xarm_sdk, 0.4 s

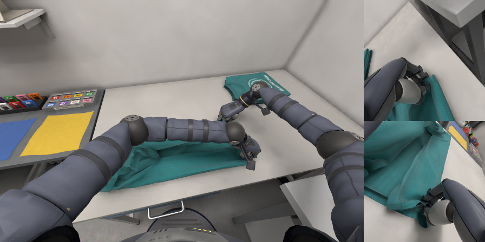R 560 -230 838, 0 1 -100, -19 98 1, 0, tips 15 50 120, 21 58 126, 3 56 125, -13 51 122, -27 53 109. L 376 -269 837, 0 0 -100, -19 98 0, 0, tips 21 -50 119, 25 -62 126, 5 -53 123, -12 -52 122, -27 -54 109. Base. Head 0 50. Camera 126 0 1383, 64 0 -77, 0 -100 0
right.set_servo_cartesian([560.2, -230.1, 838.4, 179.7, 0.3, -169.2])
right.set_gripper_position(0)
right.move_thumb(15.3, 49.8, 119.8)
right.move_index(21.2, 58.5, 126.3)
right.move_middle(3.4, 56.1, 124.6)
right.move_ring(-12.6, 50.9, 121.8)
right.move_little(-27.2, 52.9, 109.5)
left.set_servo_cartesian([376.0, -269.2, 837.1, -179.8, 0.0, -169.3])
left.set_gripper_position(0)
left.move_thumb(21.0, -49.9, 119.5)
left.move_index(24.9, -62.0, 126.2)
left.move_middle(4.8, -52.9, 123.1)
left.move_ring(-12.3, -51.8, 122.0)
left.move_little(-27.3, -54.2, 109.2)
base.move(0.0, 0.0, 0.0)
head.move(-0.1, 50.0)

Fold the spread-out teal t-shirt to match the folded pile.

right.set_servo_cartesian([560.4, -230.1, 837.4, 179.7, 0.2, -169.2])
right.move_thumb(20.4, 78.9, 101.8)
right.move_index(19.2, 31.5, 113.3)
right.move_middle(4.4, 44.1, 119.6)
right.move_ring(-12.6, 50.0, 121.8)
right.move_little(-27.1, 53.0, 109.5)
left.set_servo_cartesian([377.1, -269.3, 836.9, -180.0, 0.0, -169.3])
left.move_thumb(21.1, -76.6, 102.2)
left.move_index(19.1, -35.0, 114.1)
left.move_middle(5.0, -45.9, 119.4)
left.move_ring(-12.3, -51.7, 122.0)
left.move_little(-27.4, -54.7, 109.2)
